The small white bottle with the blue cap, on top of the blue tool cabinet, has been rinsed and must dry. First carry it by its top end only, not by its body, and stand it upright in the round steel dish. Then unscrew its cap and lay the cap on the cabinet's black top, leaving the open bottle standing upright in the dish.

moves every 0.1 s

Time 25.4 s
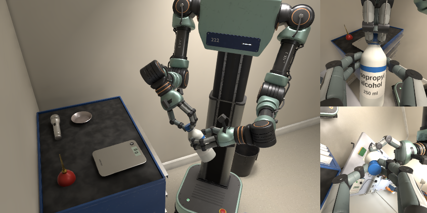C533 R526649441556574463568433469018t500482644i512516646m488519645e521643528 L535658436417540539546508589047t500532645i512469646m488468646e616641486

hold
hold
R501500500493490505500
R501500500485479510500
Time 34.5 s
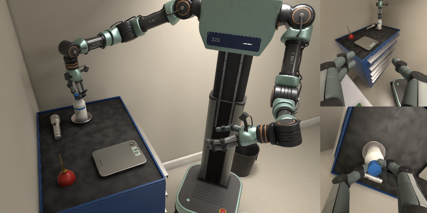C533 R400666524499600499581500442018t500482644i512516645m488519645e458605579 L550650429418540540546508588085t500552645i512450646m488450646e626640479

R500509501501457500500
R501510500501457500500
R501510500500458500500
R501509500500458499500
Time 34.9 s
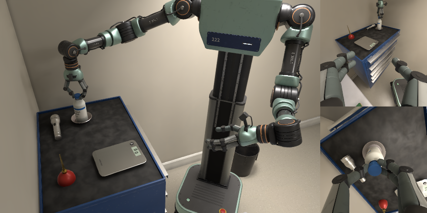C533 R400666524499600499600501505018t500482644i512516645m488519645e458605578 L550650429418540540546508588085t500552645i512450646m488450646e626640479

R501509501500457499500
R501510500501458500500
R502510500501458500500
R502510500500459500500
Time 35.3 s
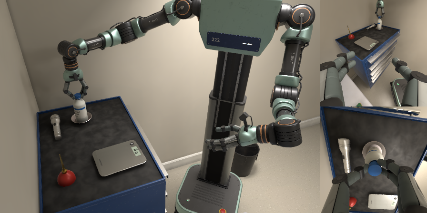C533 R400666524499600500584501554018t500482644i512516645m488519645e458606578 L550650429418540540546508588085t500552645i512450646m488450646e626640479

R502510500500458499500
R502509500500458499500
R502509500500457500500
R503510501500458500500
